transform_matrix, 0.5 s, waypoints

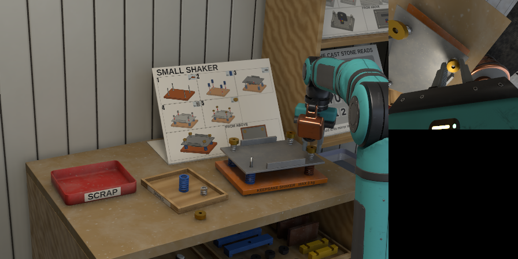R 546 -463 106, 0 0 -100, -91 -42 0, 29. Camera -315 905 762, 65 -67 -36, -71 -71 3
matrix: 0.425 -0.905 -0.001 0.546 -0.905 -0.425 -0.001 -0.463 0.001 0.002 -1.000 0.106; gripper: 0.029

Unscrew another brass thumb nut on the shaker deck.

matrix: 0.467 -0.884 -0.002 0.546 -0.884 -0.467 -0.002 -0.462 0.001 0.003 -1.000 0.106; gripper: 0.000
